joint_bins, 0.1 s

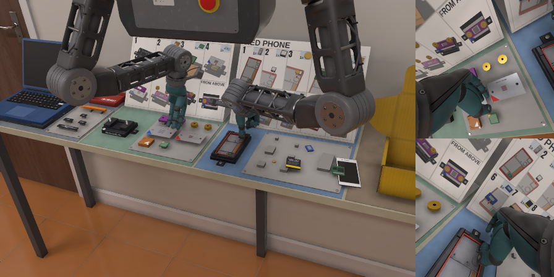R joints -17 22 -60 109 -40 -68 74, 225 -26 13, 0 1 -100, 100 -3 0, 16, tips 16 25 104, 17 70 108, 6 44 74, -10 40 66. L joints -36 15 -19 126 -6 -94 34, 153 192 53, -64 0 -77, -75 -24 62, 15, tips 15 -32 124, 21 -62 126, 4 -62 125, -12 -63 122. Torso joints 520. Camera -881 -403 743, 77 36 -54, 38 -92 -7

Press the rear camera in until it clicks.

128 128 128 128 128 128 128 62 128 128 128 128 128 128 128 128 128 128 128 128 128 128 128 128 128 128 128 40 128 128 128 128 128 128 128 128 128 128 128 128 128
